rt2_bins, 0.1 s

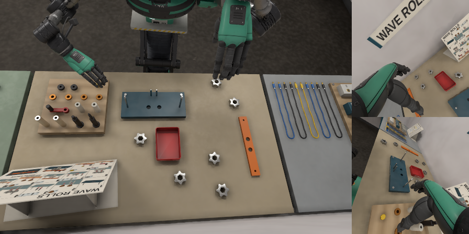R 376 -262 173, 2 5 -100, 45 89 5, 96, tips 15 -12 123, 21 106 124, 4 106 125, -13 107 122, -28 104 102. L 514 167 505, 0 0 -100, -100 0 0, 96, tips 15 12 123, 21 -106 124, 4 -106 125, -13 -107 122, -28 -104 102. Base. Camera 878 26 924, -40 8 -91, -2 100 9

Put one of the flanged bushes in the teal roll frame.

0 128 128 128 128 128 128 0 128 128 128 128 128 128 128 128 128 128 128 128 128 128 128 128 128 128 128 128 128 0 128 128 128 128 128 128 128 128 128 128 128 128 128 128 128 139 137 122
